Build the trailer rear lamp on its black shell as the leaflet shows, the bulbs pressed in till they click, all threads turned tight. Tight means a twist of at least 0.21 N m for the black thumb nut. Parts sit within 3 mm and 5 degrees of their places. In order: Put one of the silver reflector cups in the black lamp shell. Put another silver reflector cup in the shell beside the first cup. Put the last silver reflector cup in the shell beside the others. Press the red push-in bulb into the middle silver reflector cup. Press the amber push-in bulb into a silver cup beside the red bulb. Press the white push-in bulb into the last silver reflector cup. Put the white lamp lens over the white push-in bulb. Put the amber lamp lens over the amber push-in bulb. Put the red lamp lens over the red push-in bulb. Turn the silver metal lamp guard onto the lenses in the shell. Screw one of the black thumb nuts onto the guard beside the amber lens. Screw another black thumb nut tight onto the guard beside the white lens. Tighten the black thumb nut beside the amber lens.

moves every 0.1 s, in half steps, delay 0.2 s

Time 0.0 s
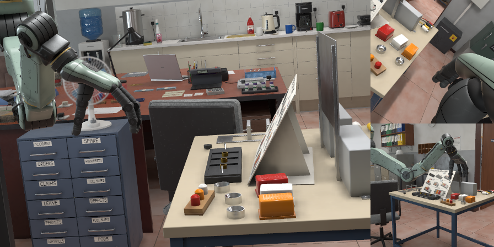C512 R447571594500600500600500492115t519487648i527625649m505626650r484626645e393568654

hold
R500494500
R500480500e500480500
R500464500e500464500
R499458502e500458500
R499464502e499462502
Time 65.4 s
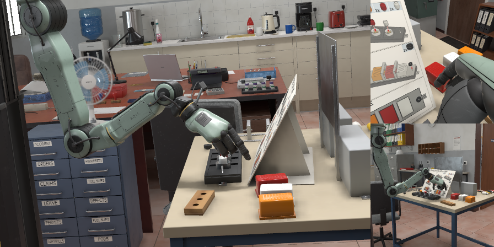C512 R527617689543586528552502415071t519495648i519618650m508552589r487548580e412606726

R522496455487470515500
R522496455487468513500
R523498457485468511500
R522498458483470511500
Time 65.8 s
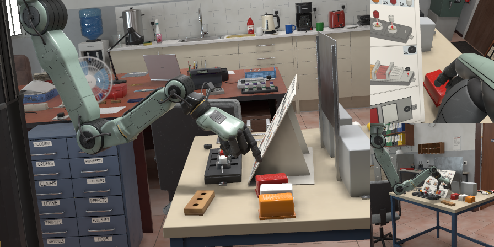C512 R532617677523593527573502432072t519494648i519618650m508552589r487548580e424602717

R523496457483470511500
R523496457484470510500
R523498454482470509500
R523498451482470506500
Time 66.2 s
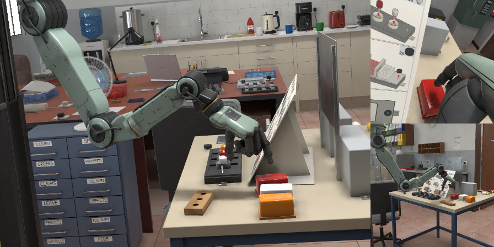C512 R537617667509598519587501452072t519494648i519618650m508552589r487548580e434595709

R524496450482470506500
R525498448481470505500
R528498442481468505500
R530500433485474503500
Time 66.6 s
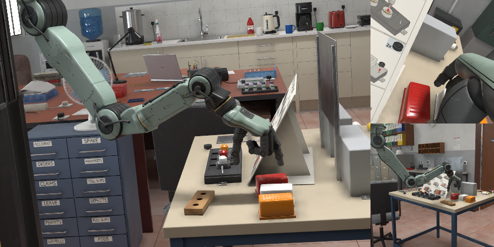C512 R541617656502600508596501471072t519494648i519618650m508552589r487548580e442587701

R533504423490486499500
R528516432
R517530457
R508530481
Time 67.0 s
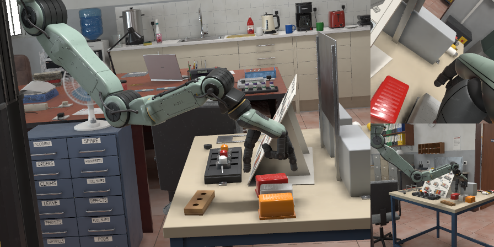C512 R548620639499600501599501484072t519494649i519618650m508552589r487548580e449576691

hold
R500502500498500499500
hold
hold
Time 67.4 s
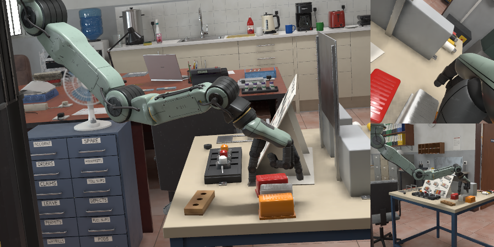C512 R548622638499600500599501484072t519494649i519618650m508552589r487548580e450574689

R500516500t500504500i500496500
R500532497t500508500i500493500
R498538499t500510500i500490500
R500532500t500511500i500490500
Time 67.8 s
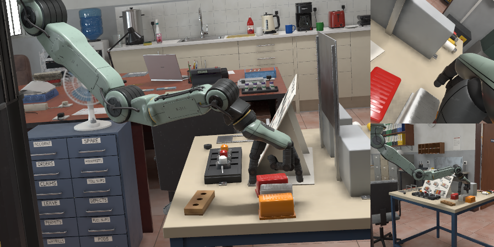C512 R548626637499600500599501484066t520498649i519614650m508552589r487548580e450575689

R500524500t500511500i500489500
R500514500t500505500i500495500
hold
Rt500510500i501490500m500500497r500501497
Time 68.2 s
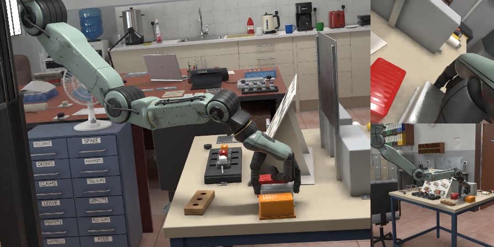C512 R548631637500600500599500484053t520506648i519605650m508552589r487548580e450575689

Rt501518500i502483500m500500496r500500496
Rt501519500i502482500
Rt501521499i502480499m500500496r500500497
R499500502i501480499m500500496r500500497
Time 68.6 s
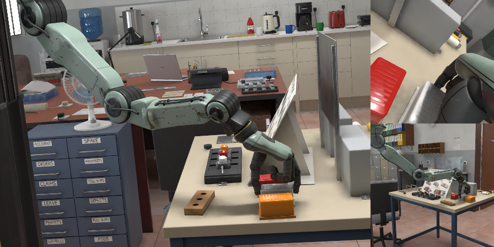C512 R548631637500600500599500484052t520507649i520605650m508552586r487548576e450575689

R499482502m500500496r500500497
R499456502m500500496r500501497
R495428509m500500496r500501497
R487416518
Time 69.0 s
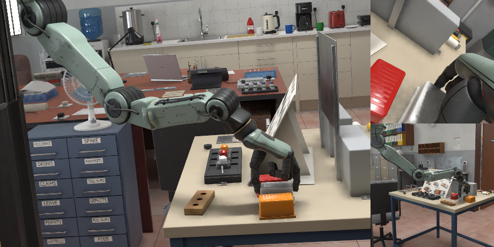C512 R548625638500600500599500484052t520508649i519605650m508552580r487549572e449575689

R476424535m500501497r500501497
R465436549502498501500
R455456564502496501500
R446474577t500520499m500501499r500501498
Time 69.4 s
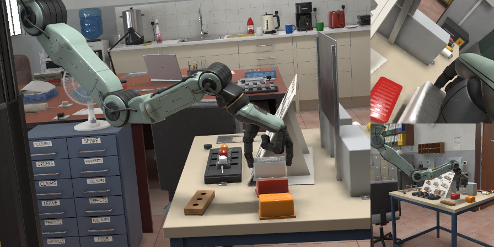C512 R543610645500600500599500484052t520508649i519605650m508553577r487550569e447580693

R442490587500498503500
R444498592500496503500
R449500595
R453500599503496503500
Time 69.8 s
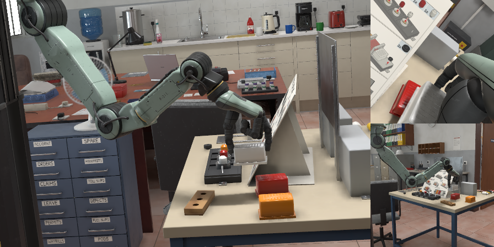C512 R531606663501600499599499486053t519508649i519605650m508554576r486551567e438591704

R461502603
R467502605502496501500
R473502607
R480500608
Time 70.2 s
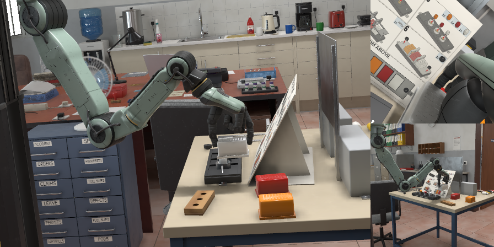C512 R522607689501600499599499489053t519508649i519605650m508554576r486551567e429599716

R484506606503498503500
R485518599
R488532576502498501500
R494544545
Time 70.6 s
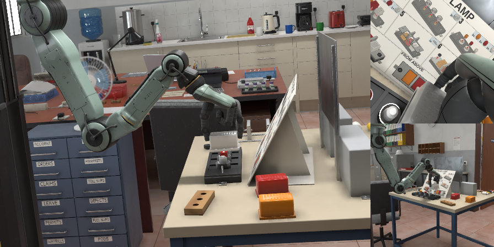C512 R518609711500600500599500490053t519508649i519605650m508554576r486551567e423603726

R497546519
R499540504
R500524500
R498510499
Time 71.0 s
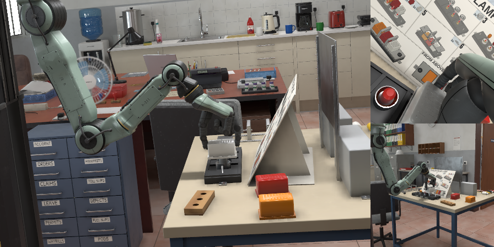C512 R518618715500600500600500490053t519508649i519605650m508554576r486551567e416606730

hold
hold
hold
R500502500
R500506497496500502500
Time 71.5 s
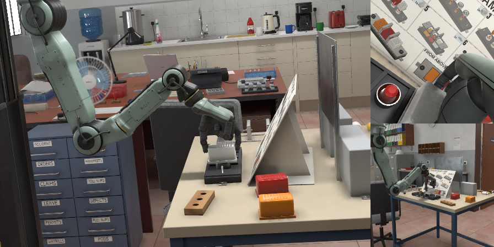C512 R518619715500600500600500490053t519508649i519605650m508554576r487551567e416606730

R500508497495500503500
R502508501495500503500
R503510503495500503500
R503510503496500505500
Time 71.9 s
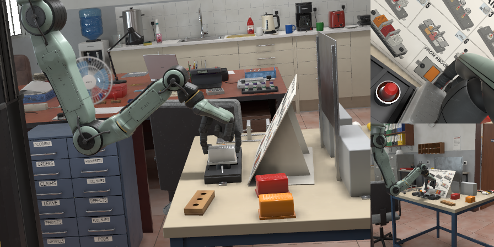C512 R518621715498600498600502490053t519508649i519605650m508554576r487551567e416606730

R500510503497500503500
R499510502
R502508501
R505504504
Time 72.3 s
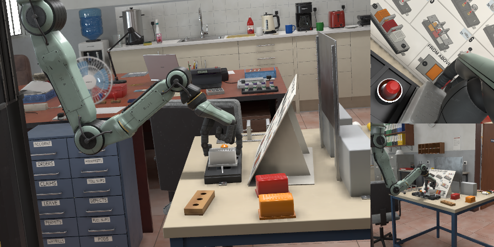C512 R518623715496600495599504490053t519508649i519605650m508554576r487551567e416606731

R505502504501500498500
R500504500503500497500
R498504499504500495500
R497504497505500497500
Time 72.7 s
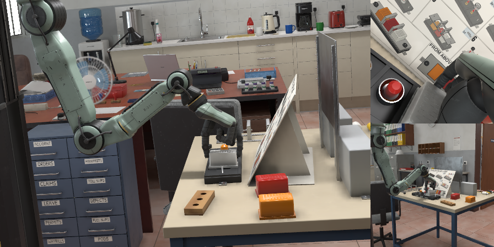C512 R519624716496600495599503490053t519507649i519604650m508554576r487551567e415606731

R498504496505500497500
R497506495504500495500
R495506496503500497500
hold
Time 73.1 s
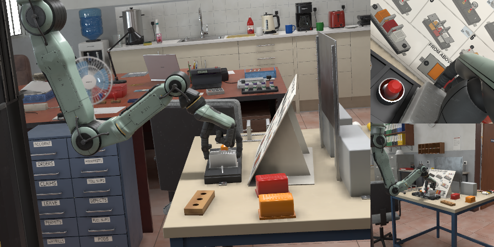C512 R518625715500600499600500490053t519507649i519604650m508554576r486551567e413607731

R500502500
hold
hold
R500500500t501510500i501490500
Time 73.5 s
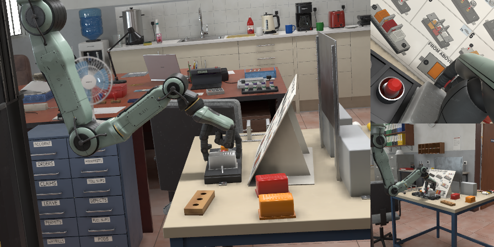C512 R518626715500600500600500490053t519507649i519605650m508554576r486551567e413607730

Rt501500500i500499500
Rt500499500i500501500
R500498500
Rt500499500i500501500
hold
R500496500t500496500i500505500m500500501r500500501
R500492500t500493500i500507500m500499506r500498506
R500484500t500494500m500498509r500499506
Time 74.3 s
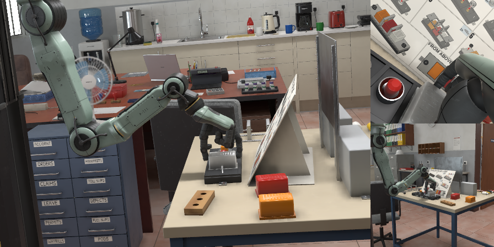C512 R518625715500600500600500490058t519504649i519608650m508554576r486551567e413607730

R500476500t500497500i500502500m500498509r500499506
R500470500m500500507r500499506
R500470500r500499506
R500480500m500501503
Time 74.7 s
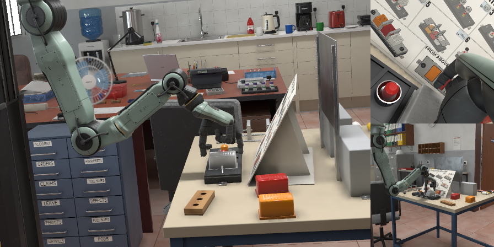C512 R518620715500600500600500490065t519498649i519613650m508552587r487549575e415606730

hold
Rm500500501
hold
R500500497t500502500i500497500
R501498477t500506500i500494500
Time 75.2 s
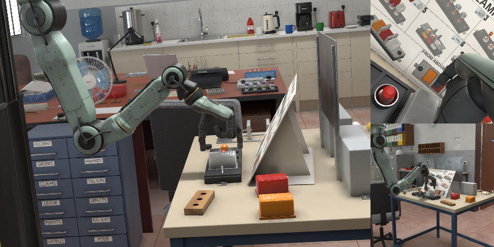C512 R518618715500600500600500490065t519499649i519613650m508553589r487549579e416606730

R504494454i500494500
R507492433503506500500t500505500i500494500
R507490417506514499500t500501500i500498500
R507490414508522499500t500506501i500493501m500500499r500500499
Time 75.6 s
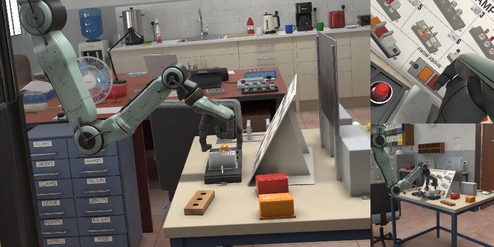C512 R518617708500600500599500490057t519504649i519607650m508553589r487549579e419605726

R507490420510530498500t500502500i500499500m500499500r500500501
R506490427511536496500i500497500
R504490433509536495500t501505500i501495500m500500499r500500499
R506492437509534495500t500501500i500501500m500501500r500499500
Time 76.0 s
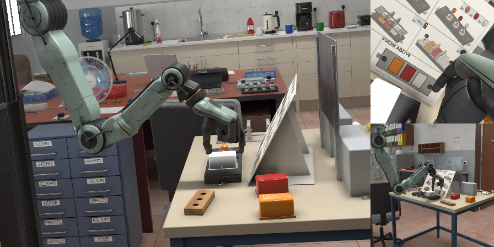C512 R520615690502600508596500471051t519508649i519603650m508552589r487549579e422603720

R507494438509534495500
R509494442509536495500m500500501r500500501
R509492445508536494500
R510494448506534492500
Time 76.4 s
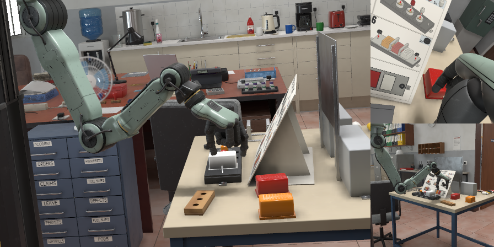C512 R521613676509599515584500446050t520509649i519603650m508553589r487548580e424601716

R511494447508534491500
R512492448508534491500
R512494448508536491500
R514494449506536490500
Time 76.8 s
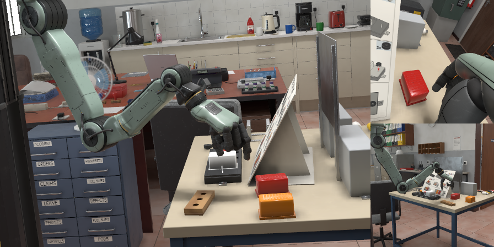C512 R524611664519596518567500425051t520508649i519604650m508553590r487549580e426599712

R515494450503534490500
R517494452503534490500
R518492450503534490500
R522492448502534488500
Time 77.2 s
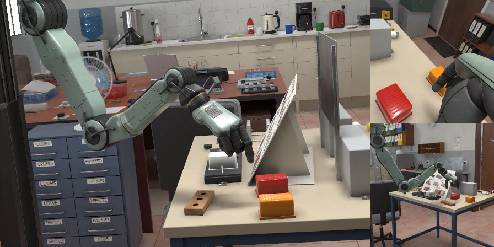C512 R528610652531594516544500410051t519508649i519604650m508553590r487549580e429597709

R524494447502536488500
R526494447502536488500
R530498442500534487500
R534504435500534487500
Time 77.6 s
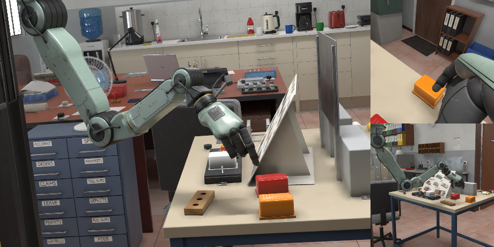C512 R533608639543590508518500402051t519508649i519604650m508553590r487549580e434594706

R536514429499532489500
R534536435498520493500
R529554446
R517556467
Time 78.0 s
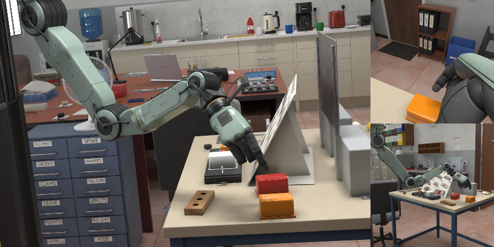C512 R542612622551586497494501400051t519508649i519604650m508553590r487549580e442587701

R506548487
R500530497
hold
hold
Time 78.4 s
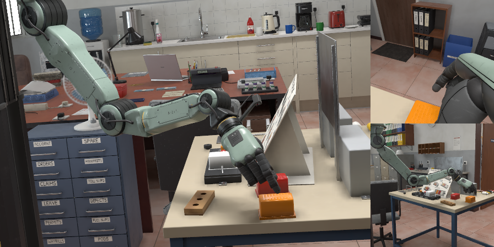C512 R544622617552586497493500400051t519508649i519604650m508553590r487549580e443586699

R500516500t500502500i500498500
R500532500502500501500t500505500i500495500
R497538500t500509500i500491500
R497532500t500511500i500490500
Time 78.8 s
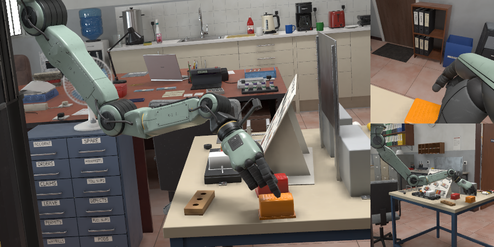C512 R544625617551586497493500400049t519509649i519603650m508553590r487549580e443586699

R499524502t500511500i500489500
R500512500t500510500i500495500
R500506500t500498500i500499500
Rt500504499i501493499m500500499r500500499
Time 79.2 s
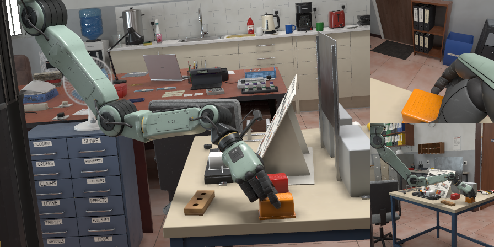C512 R544631617551586497493501400033t519520649i519592650m508553590r487549580e442586699

Rt501510498i502486498m500500496r500500496
Rt501517497i502482497
Rm500500496r500500496
R502498501t501519497i502482497m500500496r500500497
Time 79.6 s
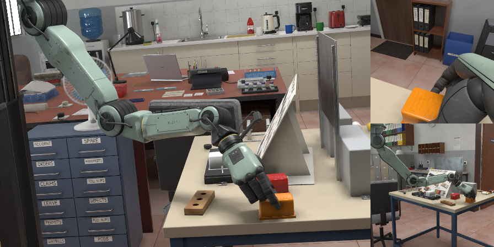C512 R544631617551586497493501400032t520520649i520590650m508553587r487549578e442586699

R500480503m500500496r500500497
R500456503m500500496r500500497
R497434510m500500496r500501497
R491424524
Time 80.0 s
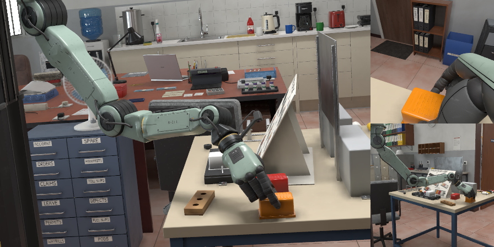C512 R544628618551586497493501400032t520521649i519590650m508553582r487549574e442586699

R483428548m500500497r500501497
R476436569m500501497r500501497
R472454583
R468470591
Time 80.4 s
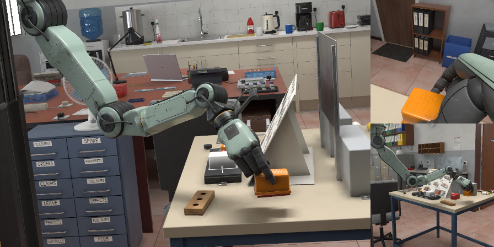C512 R541613625551586497493500400032t520521649i519590650m508553578r487550570e440590704

R469484596r500501499
R468492598
R468498598502500501500
R469500599
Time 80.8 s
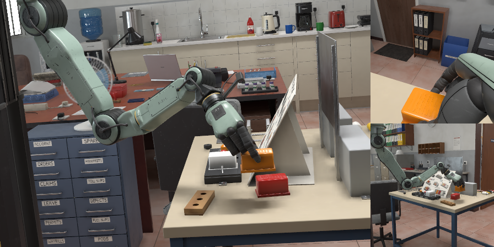C512 R534607646552586496493500400032t520521649i519590650m508554576r486551568e433597715

R471500601500500500500
R473500600
R478502601502500501500
R481502601
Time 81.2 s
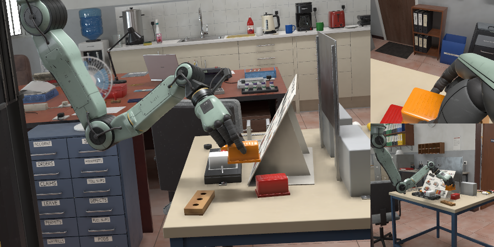C512 R528606668552585495492500400032t520521649i519590650m508554576r486551568e425602725

R481500601502502501500
R482500602
R486500603
R489502603
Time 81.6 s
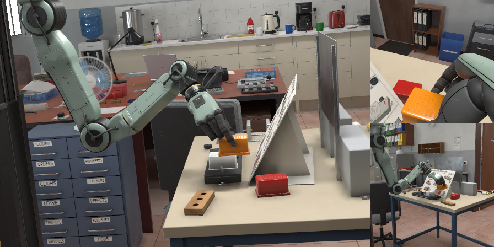C512 R523606694551586495491500400032t520521649i519590650m508554576r486551568e420605733

R492502603
R495500603
R496500604
R496500604
